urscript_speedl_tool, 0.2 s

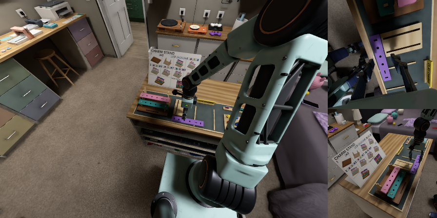R 140 631 393, 4 100 0, 24 -1 97, 59. Base. Camera 730, 0 83 56, 100 0 0

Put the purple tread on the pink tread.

speedl(in_tool([-0.095, -0.038, 0.056, 0.00, 0.00, 0.00]), a=5)
rq_move(146)
set_base([0.000, 0.000, 0.00])
